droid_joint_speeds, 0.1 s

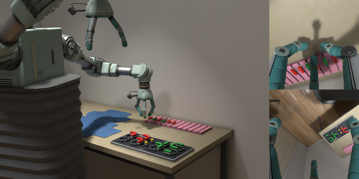R joints 119 23 -78 103 -106 133 129, 382 -65 507, 0 0 -100, 0 100 0, 142, tips 0 -82 147, 71 41 147, -71 41 147. L joints -14 65 11 95 99 -106 19, 312 577 70, 0 -1 -100, -97 26 0, 31, tips 0 24 146, 20 -12 146, -20 -12 146. Torso joints 457. Base. Camera 898 -1108 590, -35 91 -21, 94 35 -3

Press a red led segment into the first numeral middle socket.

[-0.01, 0.00, 0.00, 0.02, 0.00, -0.01, 0.02, 0.00, 0.000, 0.000, 0.000, 0.000, 0.000, 0.000, 0.000, 0.000, 0.000, 0.51, -0.07, -0.08, -0.97, -0.16, 0.04, -1.07, 0.78, 0.000, 0.000, 0.000, 0.000, 0.000, 0.000, 0.000, 0.000, 0.000, 0.005, 0.000, 0.000, 0.00]
